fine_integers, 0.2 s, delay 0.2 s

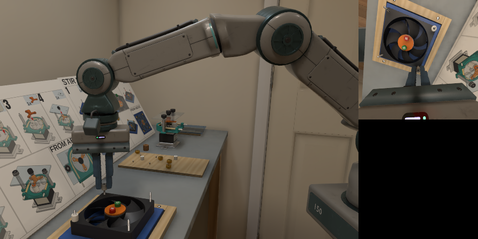R 707 -2 71, 0 0 -100, 100 7 0, 10. Base. Camera 609 585 341, -10 -97 -22, -100 10 2
70739,-228,7095,-21456,-22941,63,1024,0,0,0

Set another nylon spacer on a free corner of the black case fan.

70736,-190,5879,-21460,-22949,49,17,-1,0,2
